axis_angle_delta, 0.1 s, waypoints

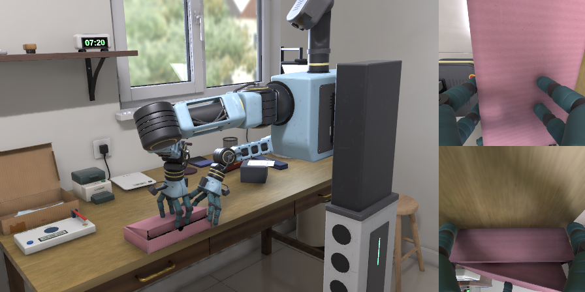R 379 203 25, 0 58 -81, -100 0 0, 112, tips 19 -71 129, 19 71 129, -19 76 126, -19 -76 126. L 350 324 65, 10 0 -100, 100 1 10, 59, tips 19 36 131, 19 -39 131, -19 -39 131, -19 35 130. Base. Camera -616 979 584, 73 -64 -25, -67 -74 -3

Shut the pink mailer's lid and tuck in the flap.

right position: 0.0 0.0 -0.3; rotation: -0.94 -0.33 0.05 0.4; thumb: 0.0 0.0 0.0; index: 0.0 0.0 0.0; middle: 0.0 -5.0 1.0; ring: 0.0 4.9 1.0
left position: -0.9 0.0 -0.4; rotation: -0.05 1.00 0.00 5.1; gripper: 4.7; thumb: 0.0 -0.1 0.1; index: 0.0 0.3 0.0; middle: 0.0 0.2 0.0; ring: 0.0 -0.2 0.0
base: 0.0 -0.1 0.0
